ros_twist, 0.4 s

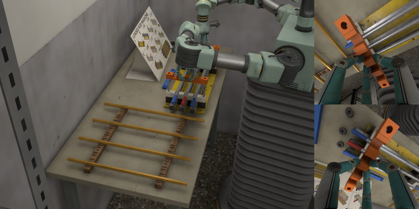R 542 -232 161, 0 0 -100, -17 98 0, 23, tips 0 -26 147, 15 8 146, -13 8 147. L 483 104 161, 0 1 -100, 17 -99 0, 23, tips 0 26 147, 15 -8 147, -13 -8 147. Base. Camera -78 1553 1119, 36 -73 -58, -90 -44 0

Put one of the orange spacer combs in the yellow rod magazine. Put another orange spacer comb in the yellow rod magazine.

right_twist: {linear: {x: 0.002, y: 0.007, z: -0.030}, angular: {x: 0.00, y: 0.00, z: 0.00}}
right_gripper: {position: 0.008}
right_thumb: {thumb_x: 0.000, thumb_y: 0.000, thumb_z: 0.000}
right_index: {index_x: 0.000, index_y: 0.000, index_z: 0.000}
right_middle: {middle_x: 0.000, middle_y: 0.000, middle_z: 0.000}
left_twist: {linear: {x: 0.003, y: 0.002, z: -0.033}, angular: {x: 0.03, y: 0.00, z: 0.00}}
left_gripper: {position: 0.008}
left_thumb: {thumb_x: 0.000, thumb_y: 0.000, thumb_z: 0.000}
left_index: {index_x: 0.000, index_y: 0.000, index_z: 0.000}
left_middle: {middle_x: 0.000, middle_y: 0.000, middle_z: 0.000}
cmd_vel: {linear: {x: 0.000, y: 0.000}, angular: {z: 0.000}}
